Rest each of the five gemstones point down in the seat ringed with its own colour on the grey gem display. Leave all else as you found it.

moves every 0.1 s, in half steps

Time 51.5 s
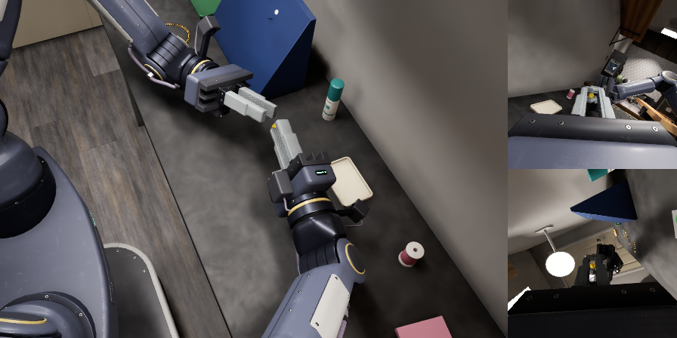C560 R514645355470494595469595496010e502602243 L510642357576482437436458435017e418594417

R498498499
hold
hold
L497498501
hold
L497498501
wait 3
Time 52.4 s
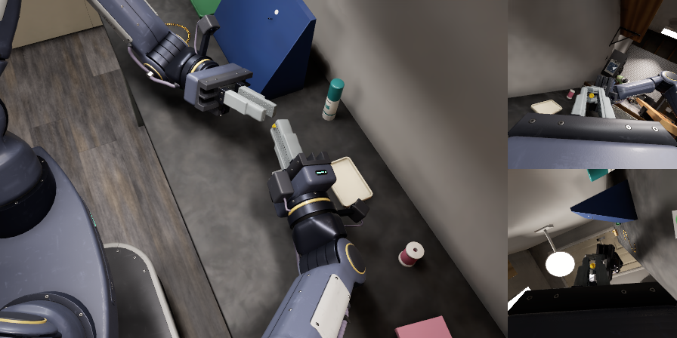C560 R514645355470494595469595496010e502602243 L510641358576482437436458435017e417594417

L503500495
L508502488
L510502487
L509500491
L506500492
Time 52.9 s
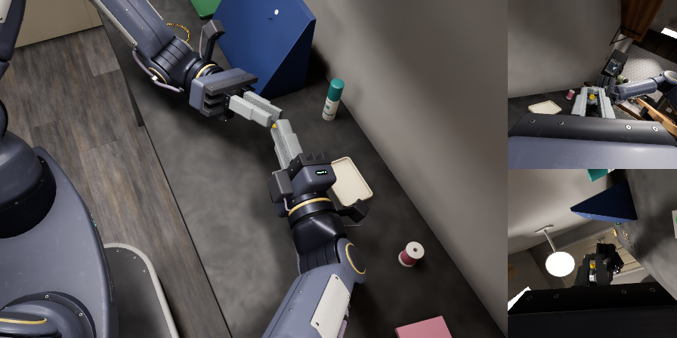C560 R514645355470494595469595496010e502602243 L513642355576482437436458435017e420595417

hold
L499500497
hold
L498498499
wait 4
R497498501
hold
hold
hold
L498498499500500500491
hold
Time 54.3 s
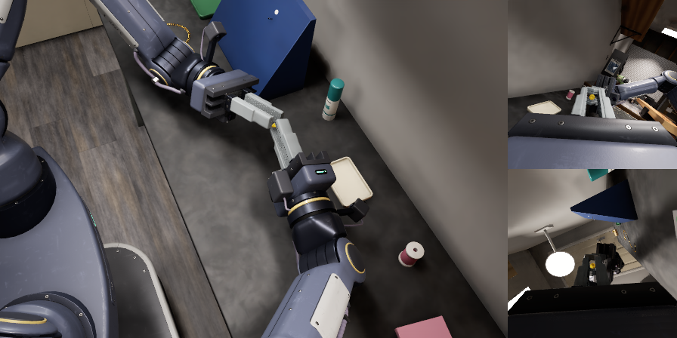C560 R514645355470494595469595496010e502602243 L513642355576482437436458435017e420596416

hold
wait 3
R498498499500500500510
hold
hold
L498500499
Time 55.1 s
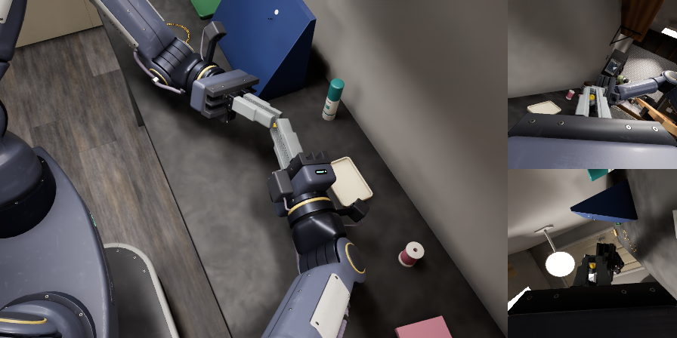C560 R514645355470494595469595496019e502602243 L513642355576482437436458435009e420596416

hold
hold
R499500497497498496500 L497498501502502501500
R503500495494498493500 L494498504505502503500
R506500487491496482500 L494500504513504506500
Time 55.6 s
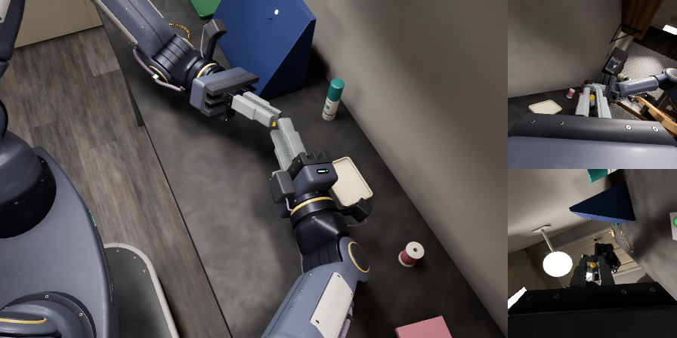C560 R515645354469498595473596493020e501601243 L512642355575485436436459435009e420595416

R510502478485492471500 L492502503523506513500
R514504467480490462500 L496504500530508516500
R516508457478488458500 L501508494533510518500
R518510449475488455500e467464495 L508514484535510519500
R516510443475488455500 L514516476537508520500
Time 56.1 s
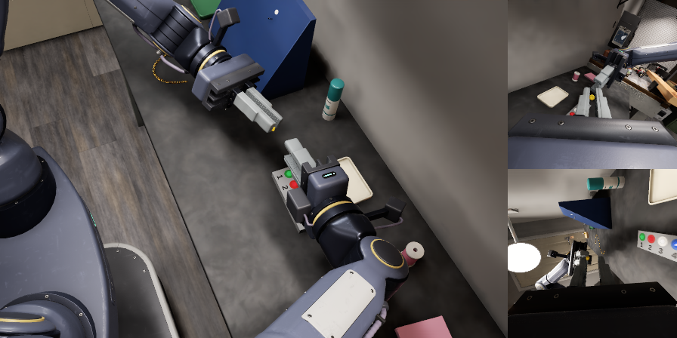C560 R519647344465529589511596473020e494591243 L513645353570516430436469429009e415585408

R514510438475486455500 L519518469536508522500
R513512435475486455500 L523522465534510521500
R512514433474488452500 L527526462537510520500
R510514432476488453500 L529528458537510520500
R508514433475486455500 L530528456535508519500
